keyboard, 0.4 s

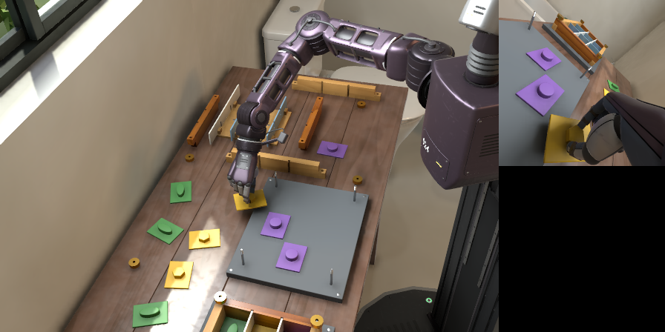R -72 1016 1015, -1 100 0, -33 0 -94, 11, tips 13 23 104, 12 55 105, 6 38 52, -8 34 48, -18 34 44. Base. Camera 1076, -5 67 74, 100 7 0

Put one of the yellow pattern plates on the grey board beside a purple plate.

> d63 r10 s4 q25 x11
